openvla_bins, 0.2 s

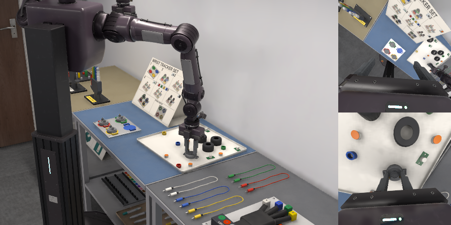R 100 173 2021, -1 92 39, 83 22 -51, 33. L -227 -419 2232, 0 92 38, 91 16 -38, 110. Base. Camera 971, 0 -92 -38

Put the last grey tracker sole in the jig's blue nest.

127 110 123 128 128 128 0 128 128 128 128 128 128 255 128 128 128
